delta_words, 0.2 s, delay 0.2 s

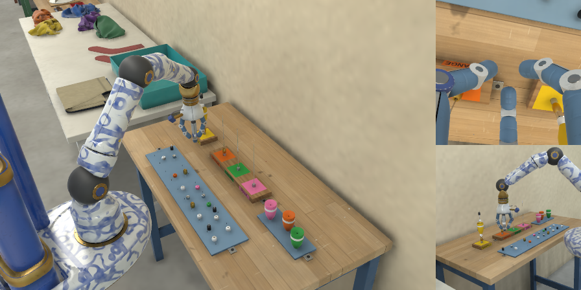R -135 875 1340, 0 100 0, -15 0 99, 26, tips 0 -21 146, 18 10 146, -18 11 147. Base. Camera 979, -3 57 82, 100 5 0

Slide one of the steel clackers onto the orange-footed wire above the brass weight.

R left 78 down 38 near 4 tipaway 0 close 1t500500500i500500500m500500500 B500500500
